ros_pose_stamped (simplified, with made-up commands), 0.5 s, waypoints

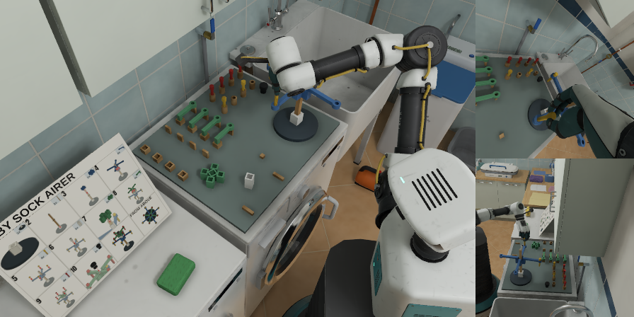R 371 -493 1123, -8 0 -100, 8 -100 -1, 9, tips 16 34 124, 24 58 125, 6 57 125, -10 43 55, -22 42 51. Base. Camera 353 383 1901, 9 -61 -79, -99 -15 0
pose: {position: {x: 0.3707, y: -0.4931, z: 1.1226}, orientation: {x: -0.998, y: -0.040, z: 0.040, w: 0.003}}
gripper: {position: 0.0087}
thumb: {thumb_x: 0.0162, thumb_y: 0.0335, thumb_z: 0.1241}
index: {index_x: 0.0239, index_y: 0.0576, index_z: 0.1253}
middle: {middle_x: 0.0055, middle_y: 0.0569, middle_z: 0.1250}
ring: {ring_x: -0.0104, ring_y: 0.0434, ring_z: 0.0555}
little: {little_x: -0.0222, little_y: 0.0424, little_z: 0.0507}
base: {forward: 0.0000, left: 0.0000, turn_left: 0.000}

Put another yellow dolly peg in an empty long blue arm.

pose: {position: {x: 0.3707, y: -0.4931, z: 1.0866}, orientation: {x: -0.998, y: -0.040, z: 0.040, w: 0.003}}
gripper: {position: 0.0000}
thumb: {thumb_x: 0.0174, thumb_y: 0.0436, thumb_z: 0.1211}
index: {index_x: 0.0227, index_y: 0.0521, index_z: 0.1234}
middle: {middle_x: 0.0061, middle_y: 0.0520, middle_z: 0.1233}
ring: {ring_x: -0.0106, ring_y: 0.0437, ring_z: 0.0553}
little: {little_x: -0.0216, little_y: 0.0419, little_z: 0.0511}
base: {forward: -0.0002, left: -0.0002, turn_left: -0.001}
